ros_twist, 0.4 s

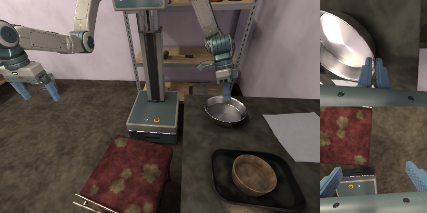R 724 -239 927, 0 0 -100, 0 -100 0, 110. L 566 442 830, 42 25 -87, -89 32 -33, 5. Camera 1094 258 1239, -74 -14 -66, -14 99 -6

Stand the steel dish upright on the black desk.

right_twist: {linear: {x: 0.000, y: 0.000, z: 0.000}, angular: {x: 0.00, y: 0.00, z: 0.00}}
right_gripper: {position: 0.110}
left_twist: {linear: {x: 0.000, y: 0.000, z: -0.001}, angular: {x: 0.00, y: 0.00, z: 0.00}}
left_gripper: {position: 0.030}
